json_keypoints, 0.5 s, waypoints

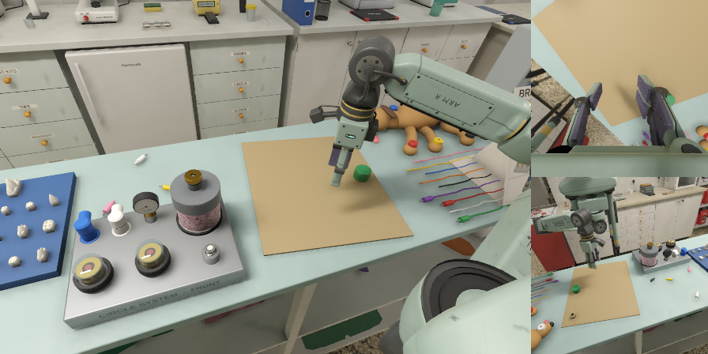R 603 -61 124, 0 1 -100, 84 -54 -1, 56. Base. Camera 192 255 558, 68 -24 -69, -28 -96 5
{"arm": {"points": [603.4, -62.3, 244.2, 571.2, -40.6, 124.4, 635.4, -81.8, 123.9]}, "base": [0.0, 0.0, 0.000]}

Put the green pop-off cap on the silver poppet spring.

{"arm": {"points": [670.7, -189.0, 191.7, 633.3, -183.2, 71.6, 708.9, -193.4, 71.8]}, "base": [0.0, -0.1, 0.000]}
